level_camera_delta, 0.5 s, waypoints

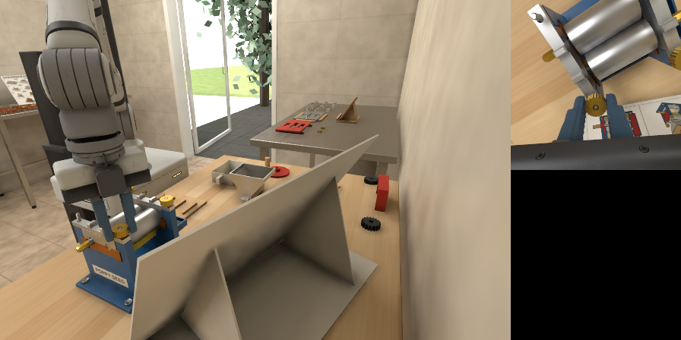R -220 247 353, 0 100 0, 78 0 62, 23. Base. Camera 1245, -1 39 92, 100 2 0

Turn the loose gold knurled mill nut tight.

R500497500500500500515 B500500500
